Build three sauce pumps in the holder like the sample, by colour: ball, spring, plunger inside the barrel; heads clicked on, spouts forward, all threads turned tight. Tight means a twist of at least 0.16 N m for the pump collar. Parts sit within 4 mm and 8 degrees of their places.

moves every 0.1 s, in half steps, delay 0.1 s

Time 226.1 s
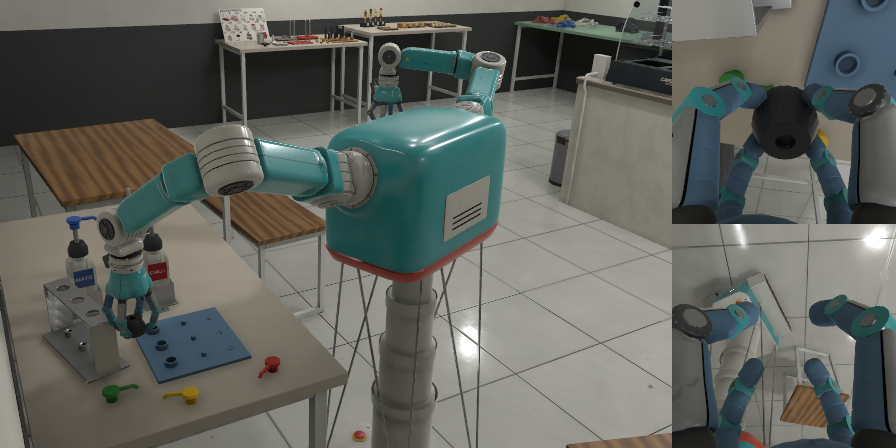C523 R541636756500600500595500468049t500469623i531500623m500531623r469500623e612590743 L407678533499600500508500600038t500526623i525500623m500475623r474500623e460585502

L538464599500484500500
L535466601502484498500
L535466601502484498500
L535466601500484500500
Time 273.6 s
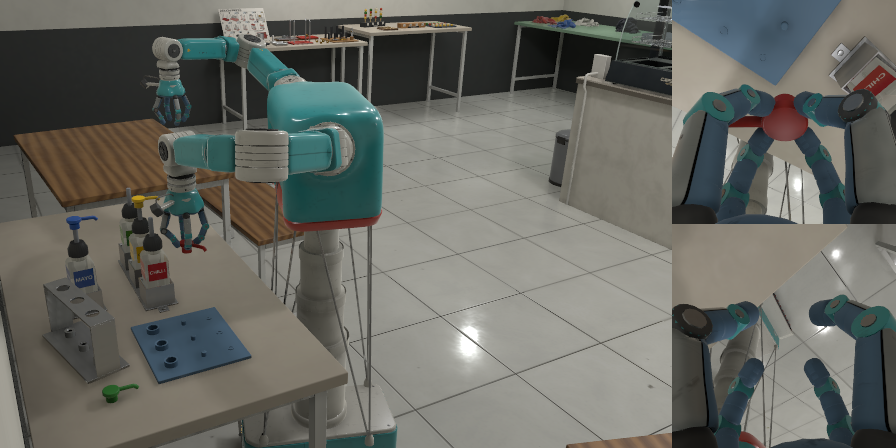C523 R376636761500600500585500553049t500469623i531500623m500531623r469500623e431590807 L419658590500600500408500460024t500518622i517500622m500481623r480500622e469593535

L430444566500432502500m499533478
L432444566502432500500m499533478
L435446563502434500500m499533478
L445454552500444502500
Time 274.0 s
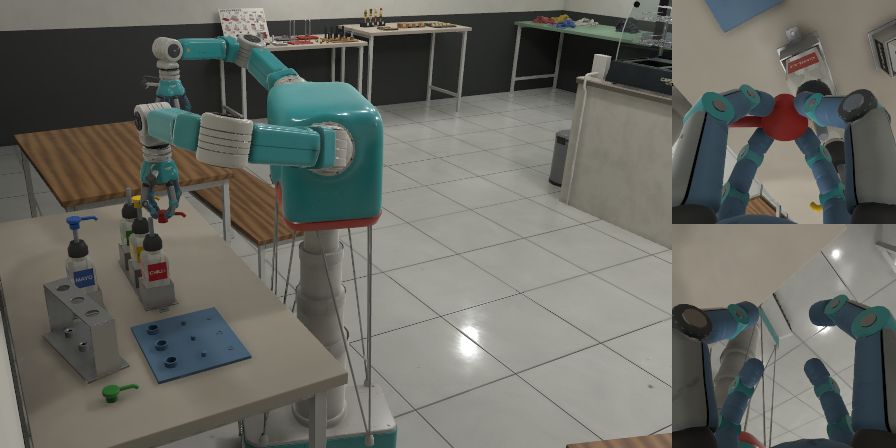C523 R376636761500600500585500553049t500469623i531500623m500531623r469500623e431590807 L404647604500600501439501421024t500518622i517500622m500481623r480500622e451589546

L458468539500456502500e461478545
L475490524500472500500m499533478
L488506510500488500500m499533478
L497508504500496502500m499533478
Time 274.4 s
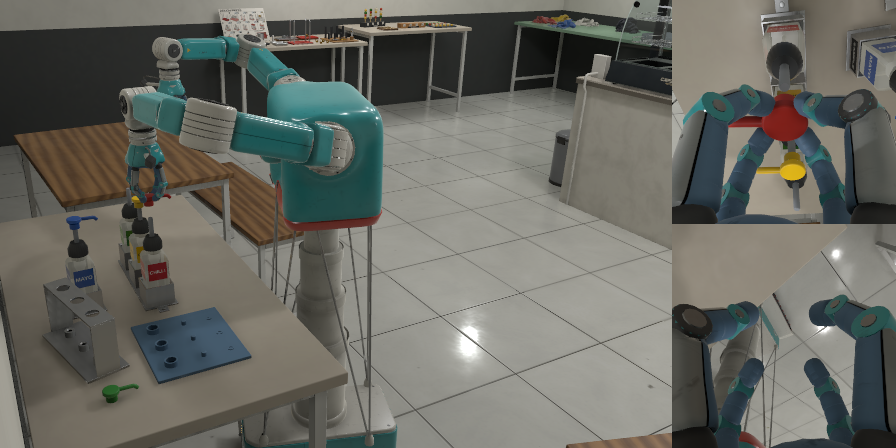C523 R376636761500600500585500553049t500469623i531500623m500531623r469500623e431590807 L396642612500600500464500407024t500518622i517500622m500481623r480500622e442585555

Lm499533478
Lm499533478
L502498500m499533478
Lm499533478
Lm498533478
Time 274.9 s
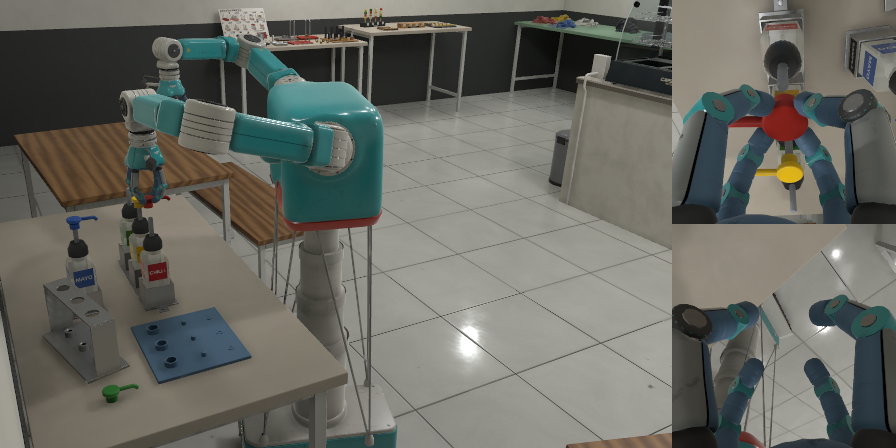C523 R376636761500600500585500553049t500469623i531500623m500531623r469500623e431590807 L395643612499600500465500406024t500518622i517500622m500481623r480500622e442586556

L504498499m498533478
Lm498533478
Lm498533478
Lm498533478
Lm498533478
Lm498533478
L502504500m498533478
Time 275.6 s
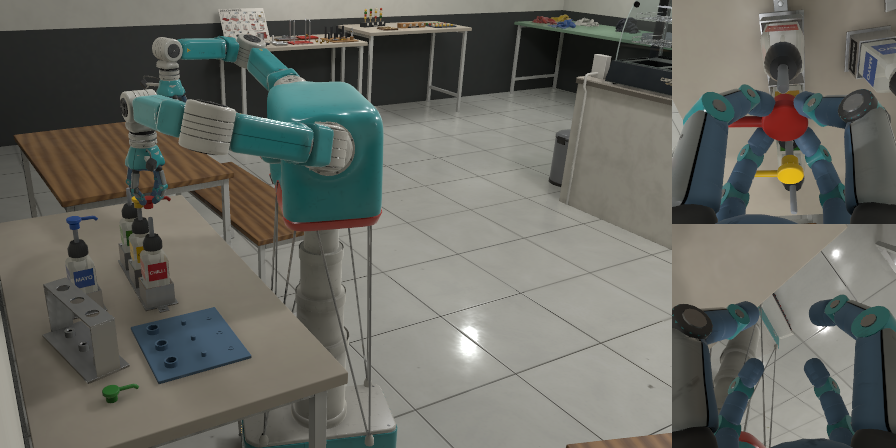C523 R376636761500600500585500553049t500469623i531500623m500531623r469500623e431590807 L395643611499600500464500407024t500518622i517500622m500481623r480500622e442586555

L504514501m498533478
L504524501m498533478
L504530501m498533478
L502532500m498533478
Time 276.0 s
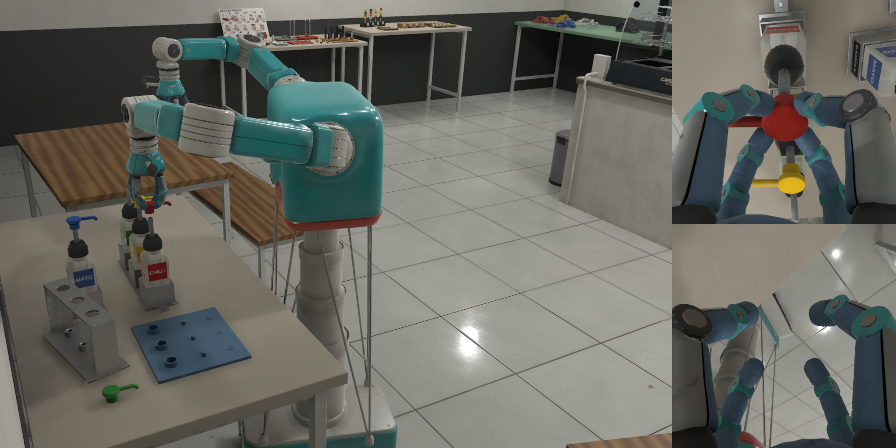C523 R376636761500600500585500553049t500469623i531500623m500531623r469500623e431590807 L396647612499600500464500407024t500518622i517500622m500481623r480500622e442587555

L502532500t500480489i473500482m498530481r530500481
L502532500t500483491i476500485m498527484r527500484
L504532501500500498500t500480489i473500482m498530481r530500481
L504532499t500477486i470500479m500533477r533500478
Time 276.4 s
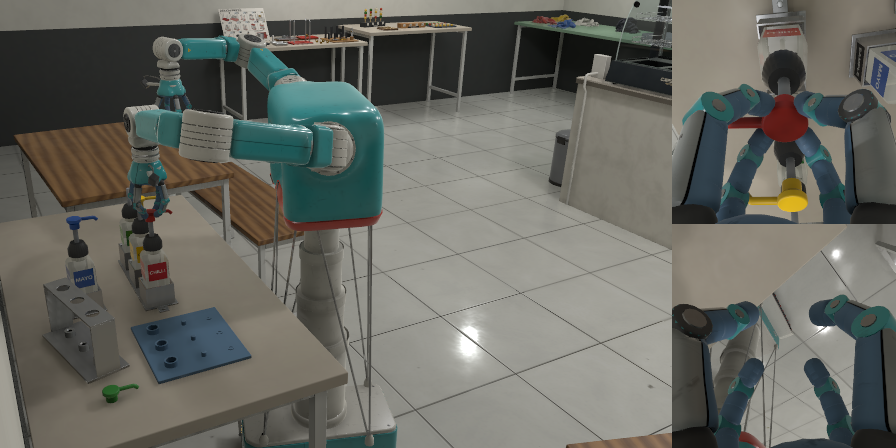C523 R376636761500600499585500553049t500469623i531500623m500531623r469500623e431590807 L396652612499600500465500406024t500519622i518500622m500481622r480500622e441590555

Lt500475484i467500476m500536474r536500474
L502524498
R498498500
hold
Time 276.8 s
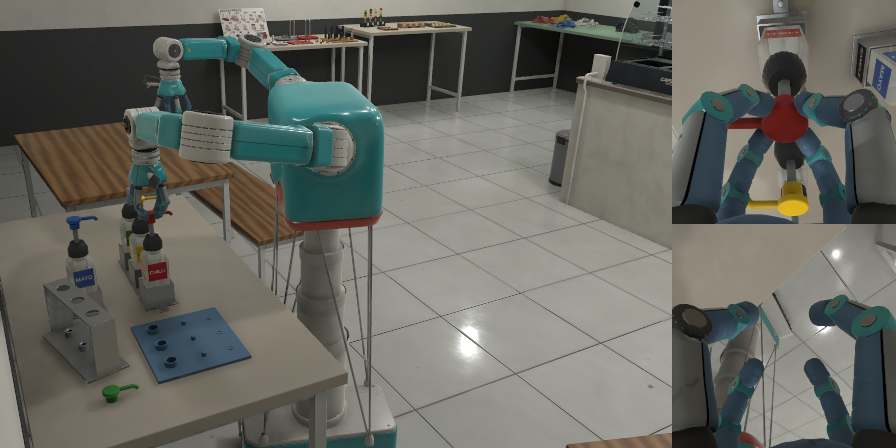C523 R377636761500600500585500553049t500469623i531500623m500531623r469500623e431590807 L396653612499600500465500406024t500518622i518500621m500481622r480500622e441591555

L502520498
L502510498
L502502498t500483491i477500487m500525486r525500486
L502500500t500496499i494500498m500507498r507500498
L502498500t500501500i501500500m500499500r499500500
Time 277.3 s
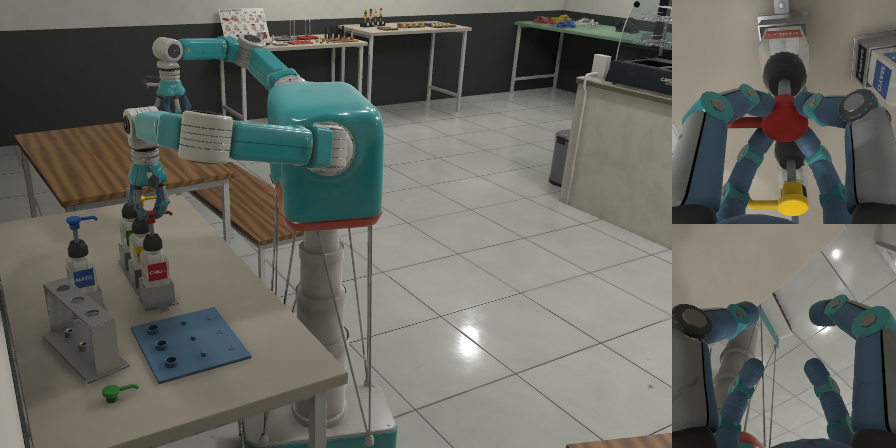C523 R376636761500600500585500553049t500469623i531500623m500531623r469500623e431590807 L396653612500600500465500406024t500518622i518500621m500481622r480500622e441591555

Lt500502500i502500500m500498500r498500500
Lt500503499i503500499m500497499r497500499
Lt500504500i504500500m500495500r496500500
L502494500t500506500i506500500m500494500r495500500
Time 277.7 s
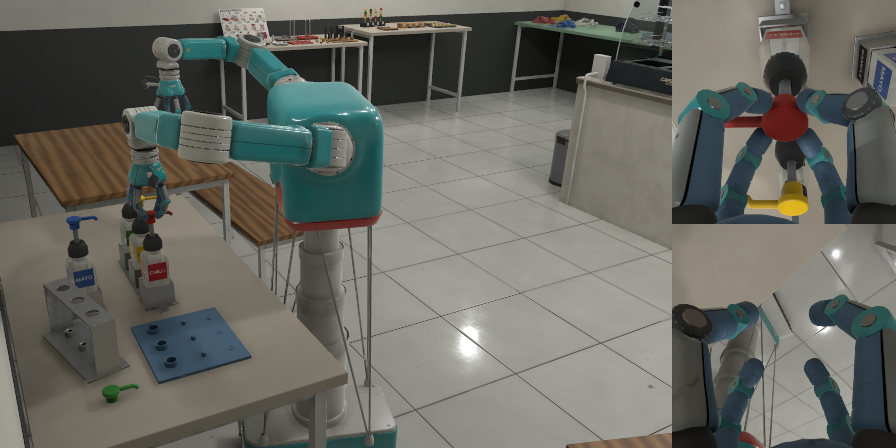C523 R376636761500600500585500553049t500469623i531500623m500531623r469500623e431590807 L396652611500600500465500406030t500521622i520500622m500478623r477500623e441591555

L502482500t500504501i505500502m500496501
L500468498i504500501
L501458486500506500500
L503462466500514500500t500501500i502500500m500499500
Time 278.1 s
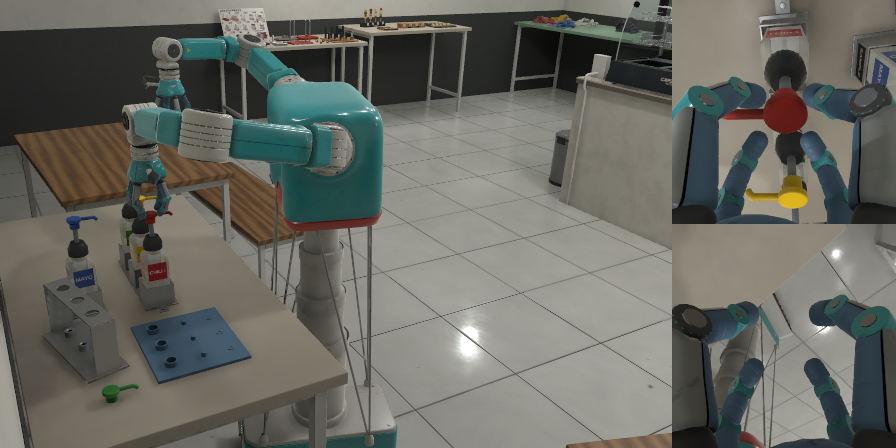C523 R376636761500600500585500553049t500469623i531500623m500531623r469500623e431590807 L396649611500600500465500407040t500526623i526500623m500473623r473500623e441589555

L502486437500526500500
L503510415500538500500t500501500
L503526401500544500500
L504532397500546500500t500501500
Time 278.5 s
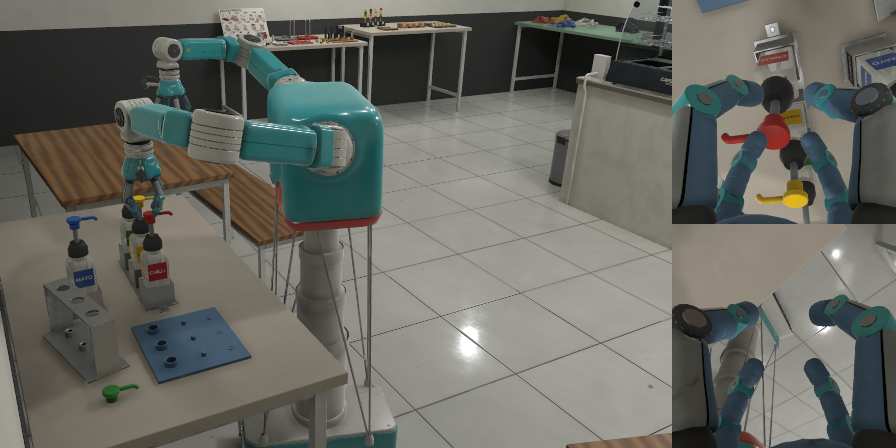C523 R376636761500600500585500553049t500469623i531500623m500531623r469500623e431590807 L396646599500600500448500415041t500527623i527500623m500473623r472500623e448589548

L504536395498548500500
L504536395498548500500
L504536395500548500500e542514474
L504536395500548500500i501500500m500499500r499500500
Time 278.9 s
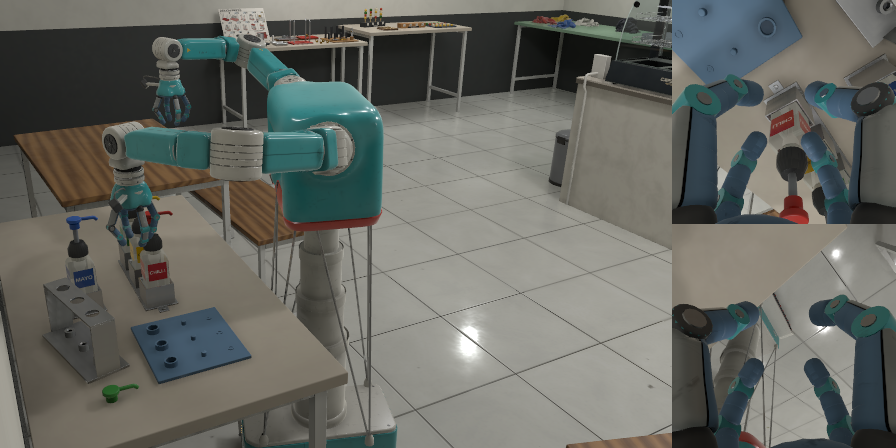C523 R376636761500600500585500553049t500469623i531500623m500531623r469500623e431590807 L396654576500600500422500438042t500528623i528500623m500472623r472500623e459595540

L502536396500546500500
L502536394500548500500
L504536395500548500500
L504536395498548500500t500501500i501500500m500499500r499500500
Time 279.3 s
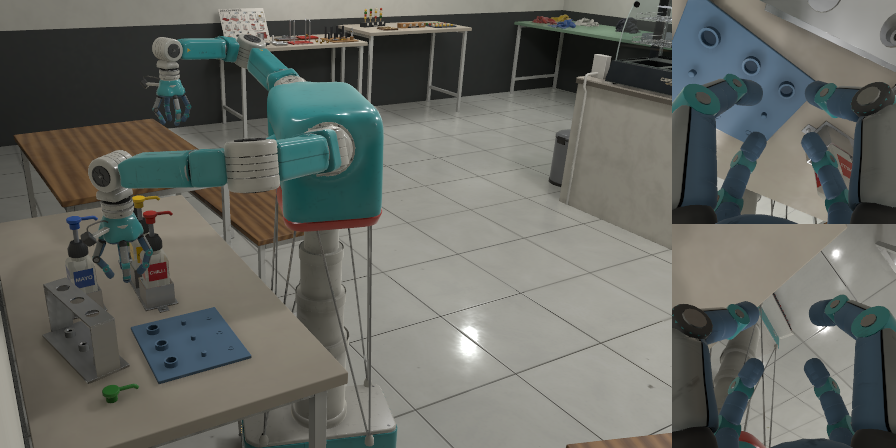C523 R376636761500600500585500553049t500469623i531500623m500531623r469500623e431590807 L396663554500600501405500468043t500528623i528500623m500472623r472500623e465598536

L504542399498546500500
L502552405500544500500
L503564413500542500500
L503572423500538500500
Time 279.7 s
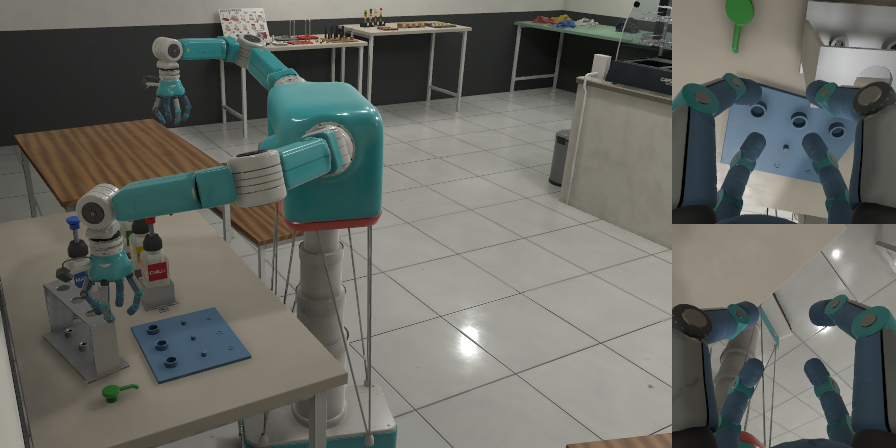C523 R376636761500600500585500553049t500469623i531500623m500531623r469500623e432590807 L396673531501600500400501501045t500529623i529500623m500471623r471500623e467604534

L503576435500530500500
L502568449500522500500
L501550472498514502500
L502530488498506502500
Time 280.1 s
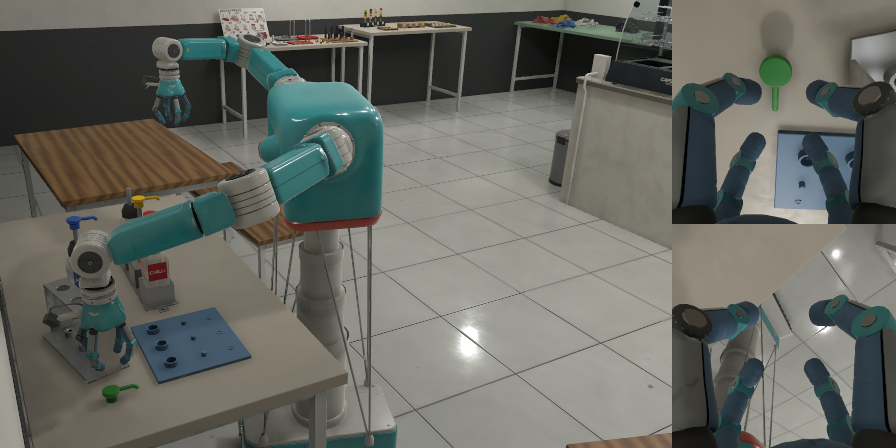C523 R376636761500600500585500553049t500469623i531500623m500531623r469500623e432590807 L396689517501600501403501524045t500529623i529500623m500471623r471500623e462614536

L502512498
hold
hold
hold
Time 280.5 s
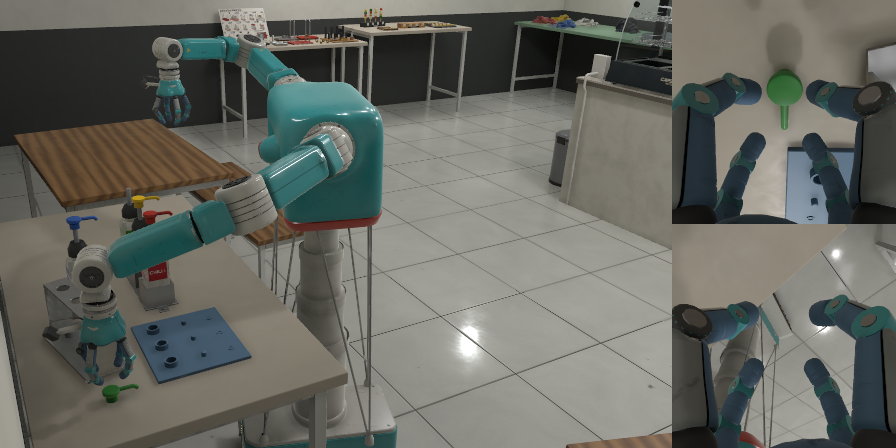C523 R376636761500600500585500553049t500469623i531500623m500531623r469500623e432590807 L396694515500600500404500526045t500529623i529500623m500471623r471500623e462617536

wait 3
L500496500
hold
hold
L502508500500502500500
L502520500500504500500
L502534500
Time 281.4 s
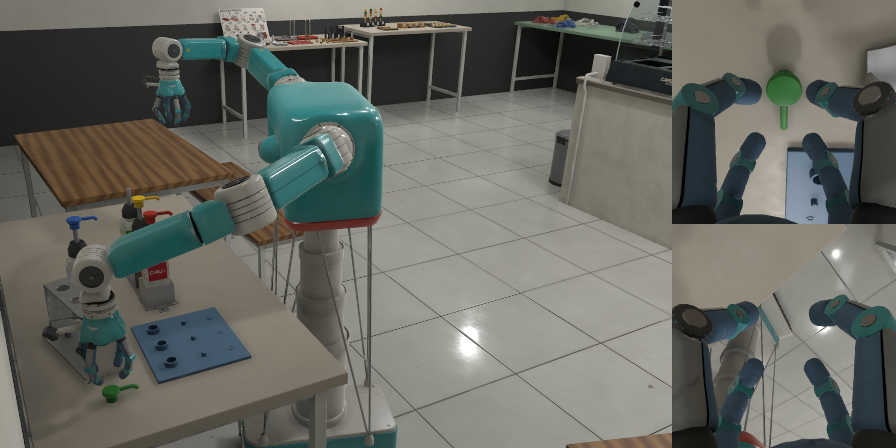C523 R376636761500600500585500553049t500469623i531500623m500531623r469500623e431590807 L396694515500600500404500527045t500529623i529500623m500471623r471500623e461617536

L500540500500502500500t500496500i496500500m500504500r503500500
L500536502m500505500r504500500
L502526502t500496500i495500500m500505500
L502512500t500496500i495500500m500505500r504500500
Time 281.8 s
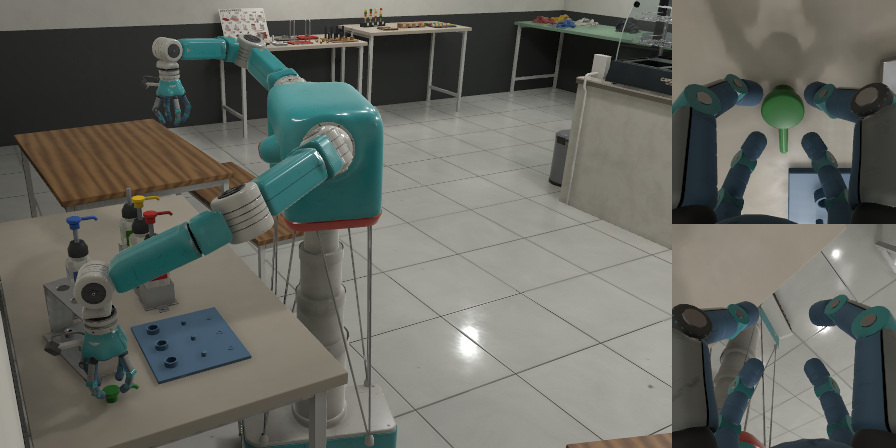C523 R376636761500600500585500553049t500469623i531500623m500531623r469500623e431590807 L396702516501600500404501528040t500526623i527500623m500473623r473500623e459622538

Lt500496500i495500500m500505500r504500500
Lt500496500i495500500m500505500r504500500
Lt500496500i495500500m500505500r504500500
Lt500496500i495500500m500506500r504500500
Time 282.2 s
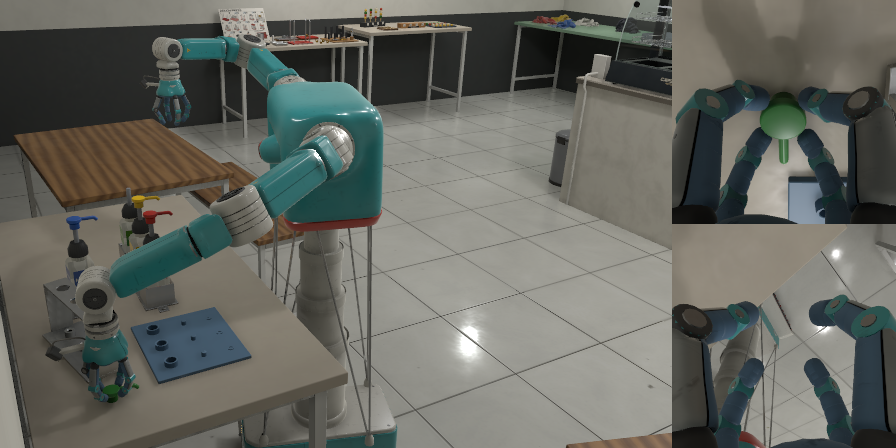C523 R376636761500600500585500553049t500469623i531500623m500531623r469500623e431590807 L396704516501600500404500528030t500522623i522500623m500478623r477500623e459623538

Lt500501500i500500499m500501499r504500500
L502496500t500499500i498500499m500503499r501500500
L502486500t500488495i483500492m500517491r515500493
L500470500t500479489i471500483m500530482r527500484
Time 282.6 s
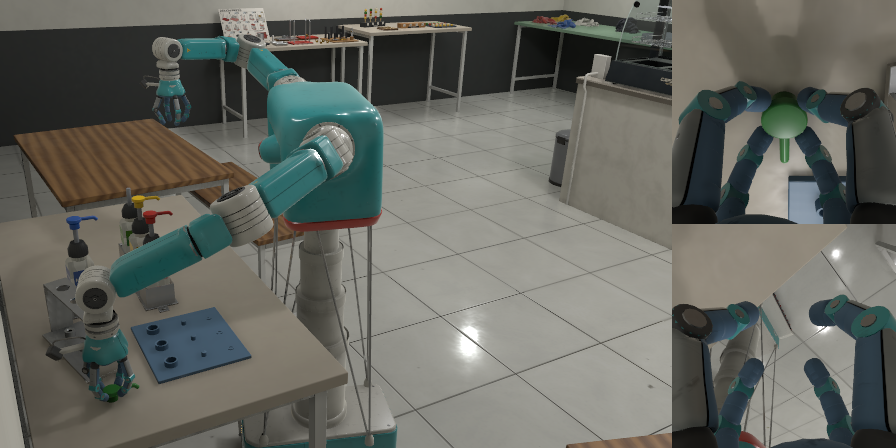C523 R376636761500600500585500553049t500469623i531500623m500531623r469500623e431590807 L396704516501600500404501528028t500521623i521500623m500480624r479500623e459623538

L498446508t500480489
L498424520e513448488
L496408530
L494402540
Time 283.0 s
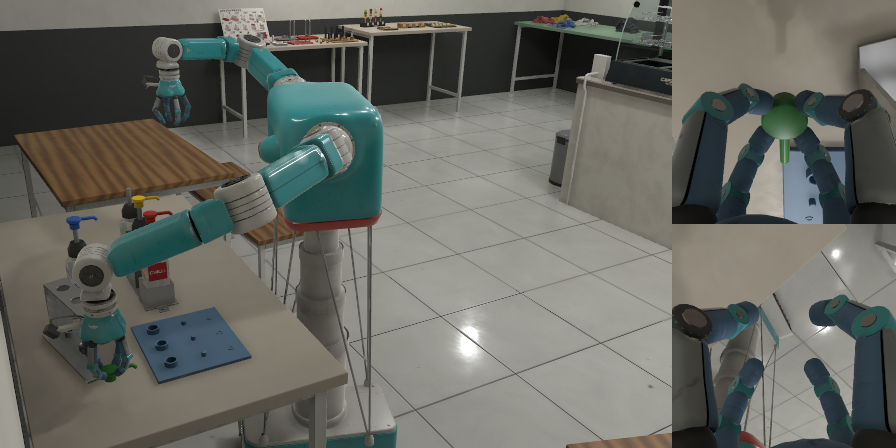C523 R376636761500600500585500553049t500469623i531500623m500531623r469500623e431590807 L395692518500600500404500528024t500519623i519500622m500481623r481500622e461616536

L492402551
L490408561502500500500
L486424573
L483438586
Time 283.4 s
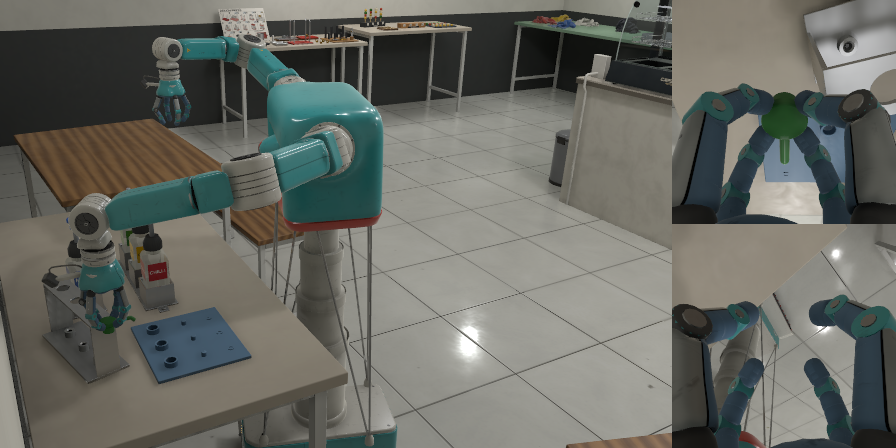C523 R376636761500600500585500553049t500469623i531500623m500531623r469500623e431590807 L393672530500600500404500529024t500519623i519500622m500481623r481500622e465605535

L481450594
L483458599
L482462600
L480462600500502502500
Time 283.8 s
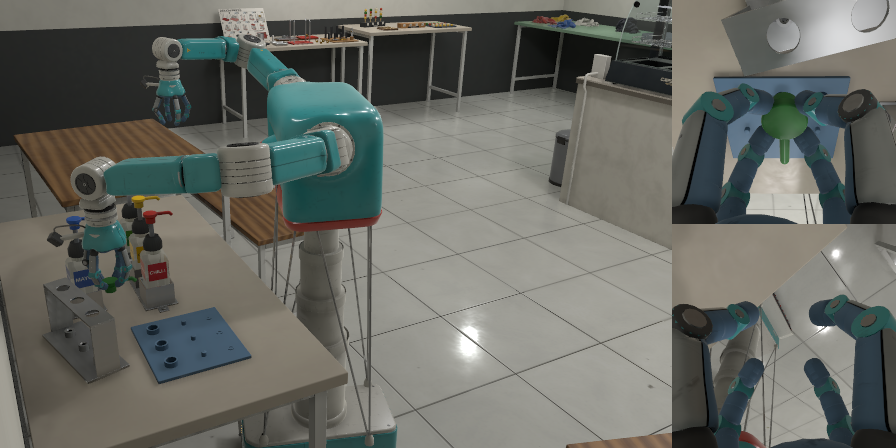C523 R376636761500600500585500553049t500469623i531500623m500531623r469500623e431590807 L390662551500600500404500529024t500519623i519500622m500481623r481500622e461600537

L480462600
L482462600e457478530
L482462602
L482462602
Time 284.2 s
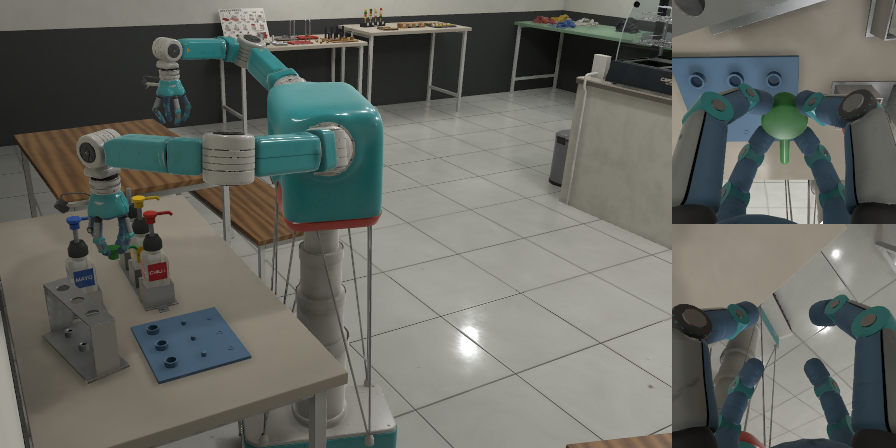C523 R376636761500600500585500553049t500469623i531500623m500531623r469500623e431590807 L386654572500600500404500529024t500519623i519500622m500481623r481500622e454597542

L482462600
L482462600
L482466602
L482472602
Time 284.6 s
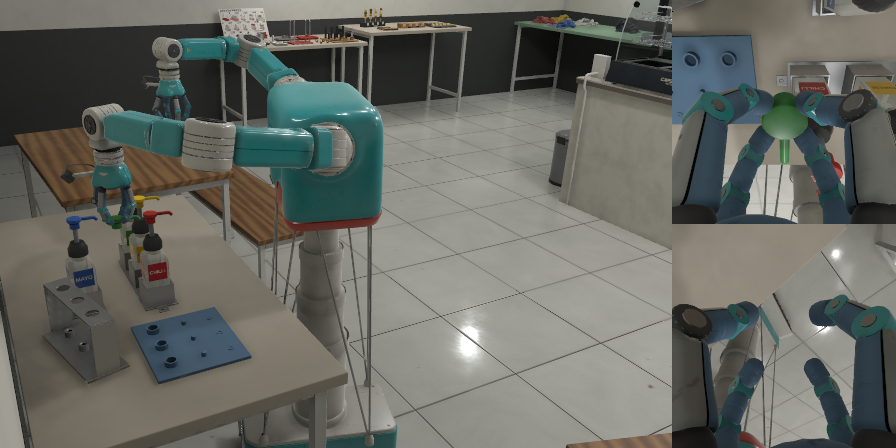C523 R376636761500600500585500553049t500469623i531500623m500531623r469500623e431590807 L382646595500600500404500529024t500519623i519500622m500481623r481500622e443593552

L481480606502500500500
L481484606
L481486606
L481488606i474500485m500527484
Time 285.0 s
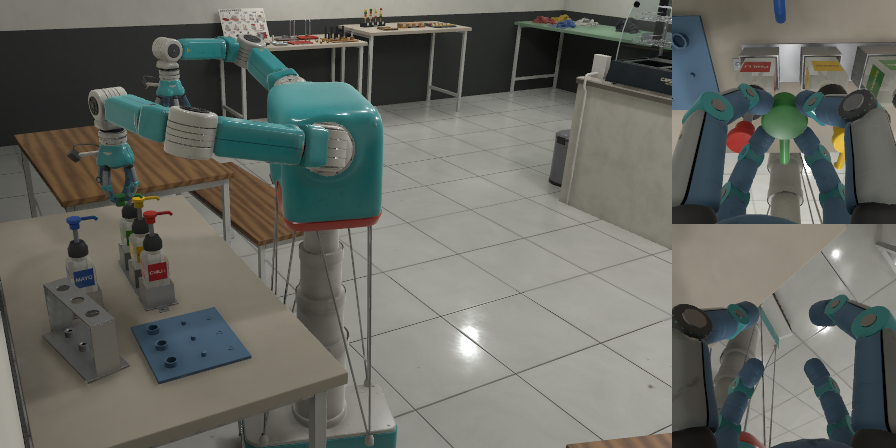C523 R376636761500600500585500553049t500469623i531500623m500531623r469500623e431590807 L378643617500600500404500529024t500519623i519500622m500481623r481500622e432592566

L481490606
L481490606
L481488606500500502500
L484488603
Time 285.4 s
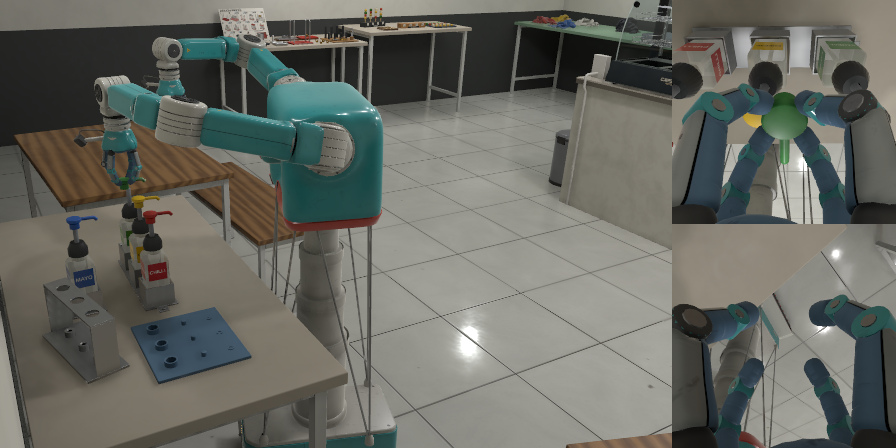C523 R376636761500600500585500553049t500469623i531500623m500531623r469500623e431590807 L373641641500600500404500529024t500519623i519500622m500481623r481500622e424591584

L487492589
L488498571
L493508544
L498516520
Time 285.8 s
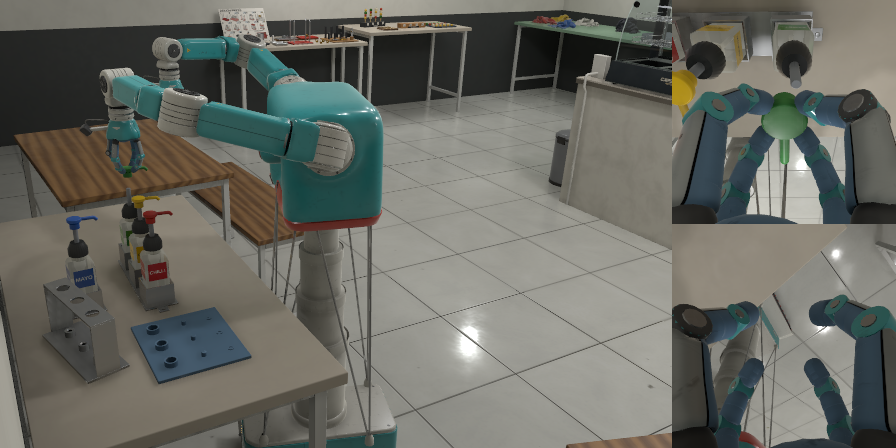C523 R376636761500600500585500553049t500469623i531500623m500531623r469500623e431590807 L371641658500600500404500529024t500519623i519500622m500481623r481500622e420591604

L499512504
L500502500
hold
hold
L502508500
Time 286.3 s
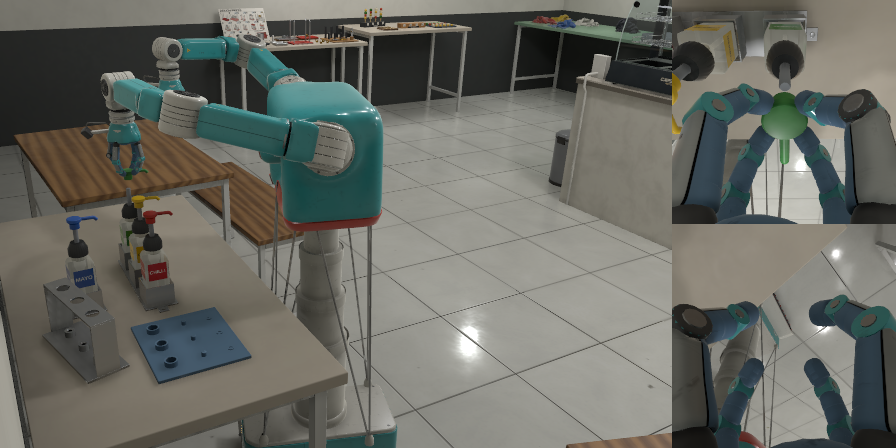C523 R376636761500600500585500553049t500469623i531500623m500531623r469500623e431590807 L370643660500600500404500529024t500519623i519500622m500481623r481500622e420593606

L500522500
L498530500500502500500
L498532500
L500532498
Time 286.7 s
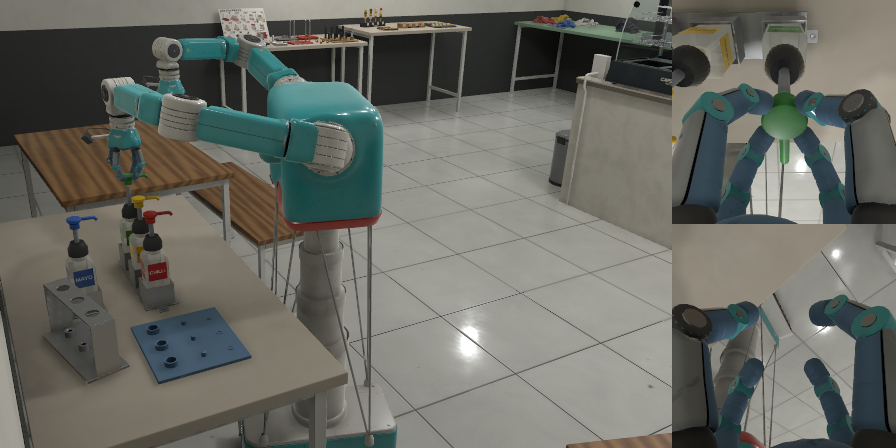C523 R376636761500600500585500553049t500469623i531500623m500531623r469500623e431590807 L370647660500600500405500530024t500519623i519500622m500481623r481500622e419595606

L502534500
L502532500t500480488i472500483m501529483r527500483
L502532498t500478487i468500479m500533478r530500481
L502532498t500476485i466500476m500535475r532500478
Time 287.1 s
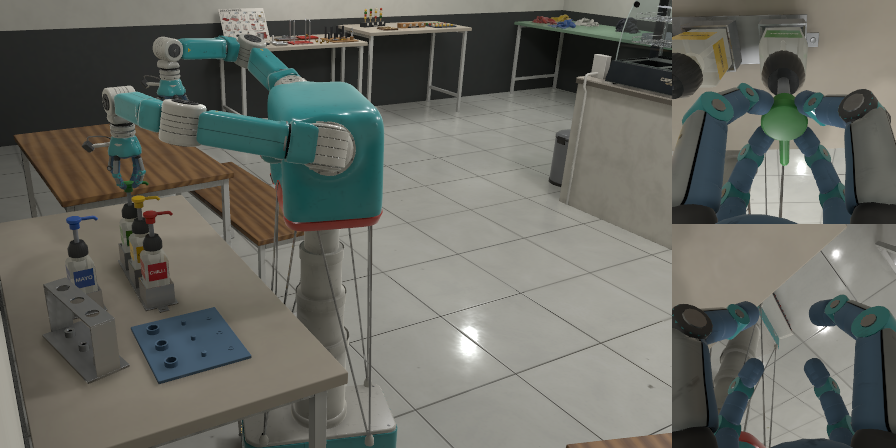C523 R376635761500600500585500553049t500469623i531500623m500531623r469500623e431590807 L370652660499600501405499530024t500519622i519500622m500481623r481500622e419598606

Lt500475484i465500474m500537473r534500476
Lm500536473
hold
hold
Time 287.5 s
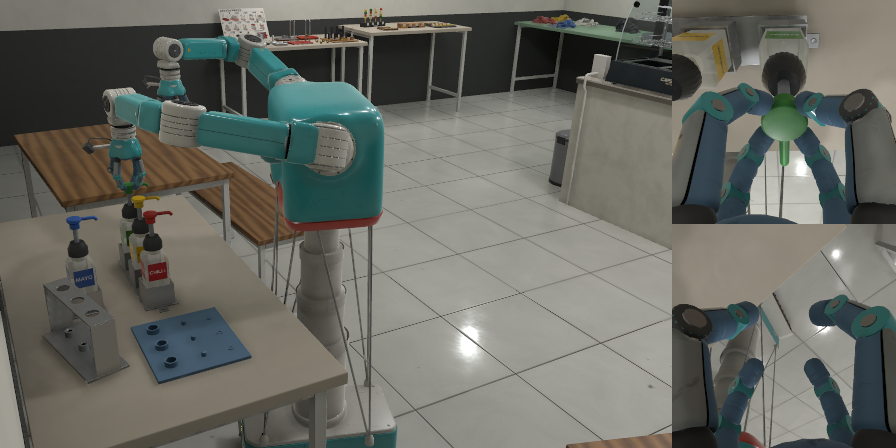C523 R377636761500600500585500553049t500469623i531500623m500531623r469500623e431590807 L370653660499600501405499530024t500519622i518500622m500482622r481500622e419598605

L502516498
L502504498t500477486i468500478m500533477r531500479
L500500500t500489495i484500492m500517492r516500493
L500498500t500501500i500500501m500500501r500500501
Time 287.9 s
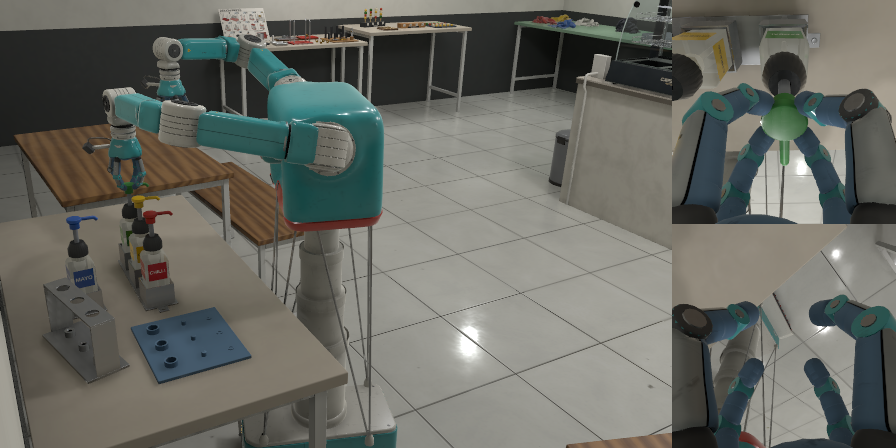C523 R376636761500600500585500553049t500469623i531500623m500531623r469500623e431590807 L370652660499600501405499530024t500519622i518500622m500482622r481500622e419598605

Lt500502500i501500500m500499500r499500500
Lt500503500i502500500m500498500r498500500
Lt500503499i503500499m500497499r497500499
L502498500t500505500i506500500m500494500r495500500
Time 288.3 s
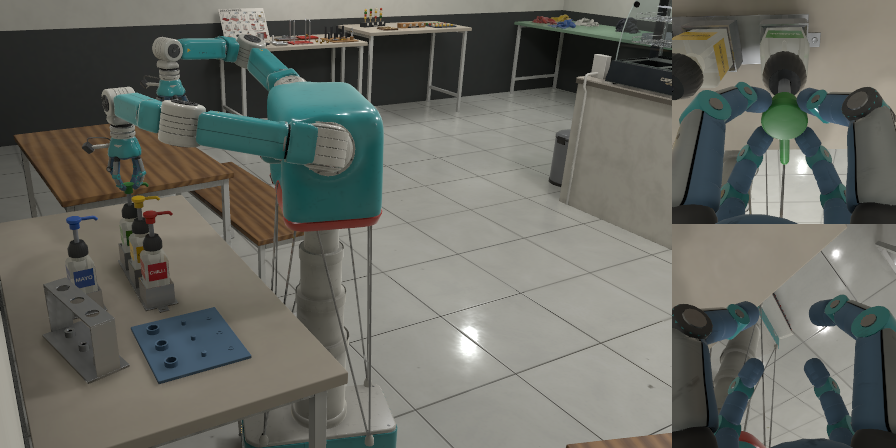C523 R376636761500600500585500553049t500469623i531500623m500531623r469500623e431590807 L370652660500600500405500530029t500522623i521500623m500479623r479500623e419598606

L502490500i507500500m500493500r494500500
L502476500t500503501i505500501m500495500r496500501
L504452501
L504432501t500503500i502500500m500497500r497500500
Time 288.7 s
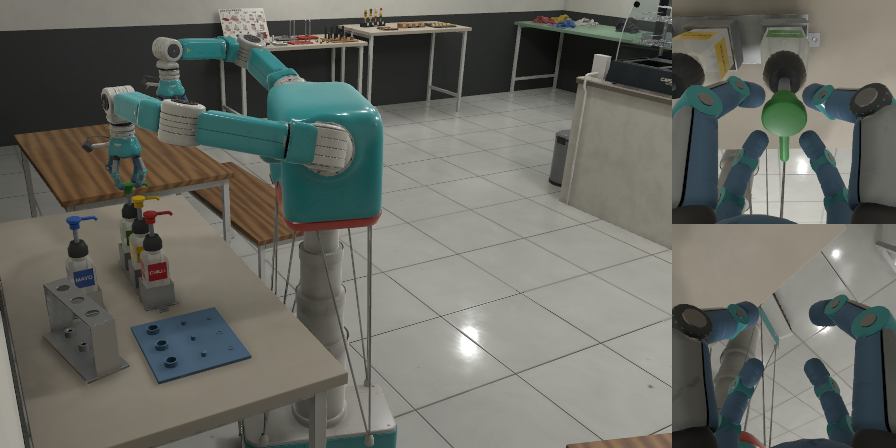C523 R376636761500600500585500553049t500469623i531500623m500531623r469500623e431590807 L370651660500600500405500530039t500526623i527500623m500473623r474500622e419597606

L515430507t500503500i502500500r497500500
L531440518t500502500
L546456525t500504500i504500500m500496500r496500500
L550472526t500502500i503500500m500498500r498500500
